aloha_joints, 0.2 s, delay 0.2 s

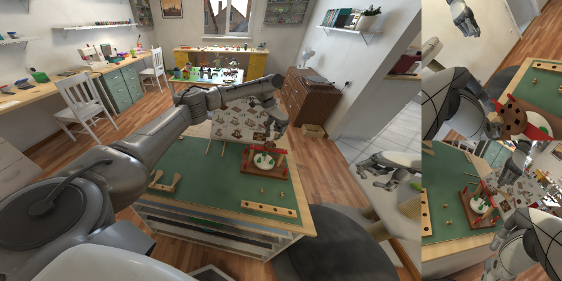R joints 75 85 -76 115 107 -44 -17, 604 -304 240, 0 0 -100, 52 85 0, 6, tips 17 35 123, 18 67 124, 7 47 80, -11 44 71. L joints 82 29 -62 58 115 -76 -61, 733 17 215, -2 -2 -100, 21 98 -3, 10, tips 15 -32 134, 17 -69 136, 7 -47 76, -11 -44 71. Torso joints 722. Base. Camera 132 35 648, 66 35 -66, 47 -88 0
[1.430, 0.509, -1.084, 1.019, 2.010, -1.327, -1.060, 0.10, 0.015, -0.032, 0.134, 0.017, -0.069, 0.136, 0.007, -0.047, 0.076, -0.011, -0.044, 0.071, 1.317, 1.476, -1.326, 2.013, 1.874, -0.773, -0.302, 0.06, 0.017, 0.035, 0.123, 0.018, 0.067, 0.124, 0.007, 0.047, 0.080, -0.011, 0.044, 0.071, 0.722, 0.000, 0.000, 0.000]

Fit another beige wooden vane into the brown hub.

[1.335, 0.792, -1.090, 1.458, 2.043, -1.243, -0.829, 0.09, 0.015, -0.032, 0.134, 0.016, -0.069, 0.135, 0.007, -0.047, 0.079, -0.011, -0.044, 0.071, 1.316, 1.475, -1.326, 2.011, 1.876, -0.773, -0.306, 0.06, 0.017, 0.035, 0.123, 0.018, 0.066, 0.124, 0.007, 0.047, 0.080, -0.011, 0.044, 0.071, 0.722, 0.000, 0.000, 0.000]
